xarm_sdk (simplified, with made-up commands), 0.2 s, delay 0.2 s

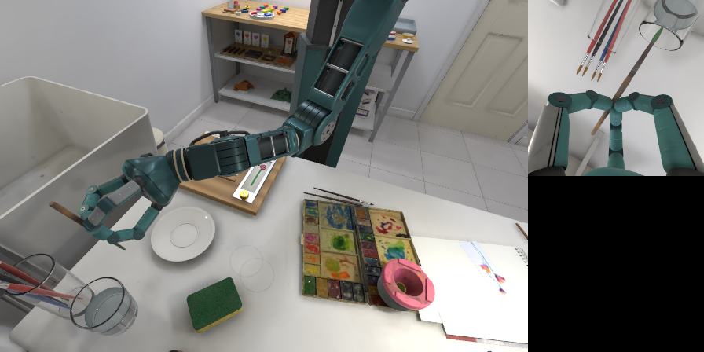R 478 -551 215, 74 -66 -14, 66 75 0, 2, tips 0 -15 135, 6 3 136, -6 3 137. Base. Camera 684 -330 539, -69 10 -72, 10 99 5
arm.set_servo_cartesian([477.7, -551.4, 214.6, 179.5, 81.7, 138.0])
arm.set_gripper_position(13)
arm.move_thumb(0.0, -14.8, 135.4)
arm.move_index(5.7, 3.3, 136.3)
arm.move_middle(-5.9, 3.4, 136.5)
base.move(0.0, 0.0, 0.0)

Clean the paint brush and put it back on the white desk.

arm.set_servo_cartesian([501.1, -555.7, 212.9, 179.3, 81.7, 137.7])
arm.set_gripper_position(0)
arm.move_thumb(0.0, -1.7, 126.9)
arm.move_index(-9.8, -5.4, 121.2)
arm.move_middle(9.0, -5.5, 121.5)
base.move(-0.2, 0.0, 0.0)
